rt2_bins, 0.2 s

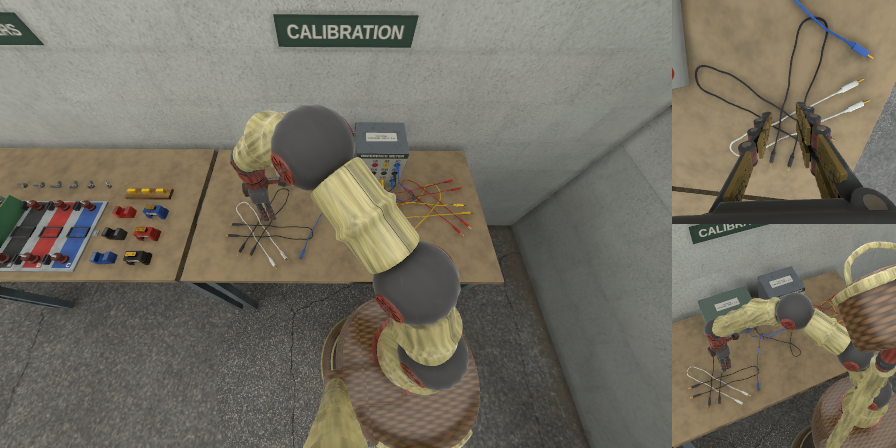R 540 388 123, 0 2 -100, -99 -10 -1, 34. Base. Camera 42 190 925, 46 -5 -88, -10 -100 0

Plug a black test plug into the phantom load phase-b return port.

0 112 156 124 127 128 190 189 128 128 128
